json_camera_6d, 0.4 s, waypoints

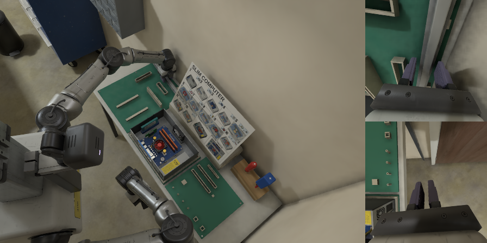R -161 355 1102, 34 74 58, -71 61 -36, 13. L -95 -263 1488, -8 44 89, 83 -46 30, 42. Base. Camera 1254, 8 -44 -90
{"right": {"position": [-0.161, 0.355, 1.102], "rotation": [0.620, 0.289, -0.730, -0.708, 0.608, -0.360], "gripper": 0.013}, "left": {"position": [-0.095, -0.263, 1.488], "rotation": [-0.545, -0.771, 0.330, 0.834, -0.462, 0.300], "gripper": 0.042}, "base": [0.000, 0.000, 0.000]}

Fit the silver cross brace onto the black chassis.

{"right": {"position": [-0.161, 0.355, 1.102], "rotation": [0.620, 0.289, -0.730, -0.708, 0.608, -0.360], "gripper": 0.013}, "left": {"position": [-0.095, -0.263, 1.488], "rotation": [-0.545, -0.771, 0.330, 0.835, -0.462, 0.301], "gripper": 0.000}, "base": [0.000, 0.000, 0.000]}
